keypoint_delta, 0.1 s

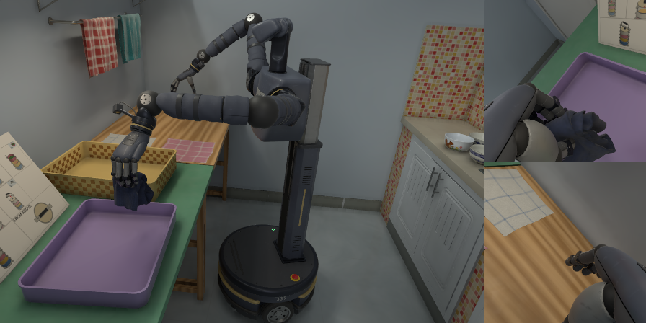R -290 479 1827, 0 100 0, -98 0 -20, 96, tips 15 -12 123, 21 106 124, 4 106 125, -13 107 122, -28 104 102. L -296 472 833, 0 100 1, 39 -1 92, 12, tips 11 -36 123, 21 -63 125, 4 -63 125, -13 -61 122, -27 -60 109. Base. Camera 679, 2 43 90, 100 -5 0

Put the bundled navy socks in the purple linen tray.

R500500500t500500500 L507508460493499489508499508t506482494i499509497m501505498r501502499l500500500 B500500500
